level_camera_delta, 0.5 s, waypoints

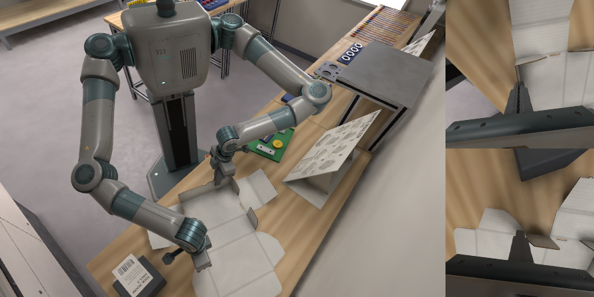R -36 921 218, 8 100 0, -42 4 91, 0. L 14 892 513, -12 99 -7, 42 -1 -91, 3. Base. Camera 954, 3 79 61, 100 -4 0

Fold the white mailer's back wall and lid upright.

R494477514496499498501 L500511501502501500497 B500500500
